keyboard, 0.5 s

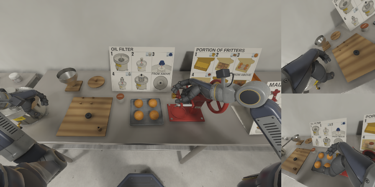R 153 396 323, -75 66 -5, 1 8 100, 46, tips 15 16 124, 24 77 125, 6 78 125, -10 40 66, -21 39 60. L -448 455 295, 0 100 0, 0 0 -100, 38, tips 15 -20 124, 23 -73 126, 7 -74 125, -10 -40 66, -22 -39 60. Base. Head 0 50. Camera 1478, 0 77 64, 100 0 0

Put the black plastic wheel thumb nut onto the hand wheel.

R> a116 f36 w13 i6 q7 l11 x1
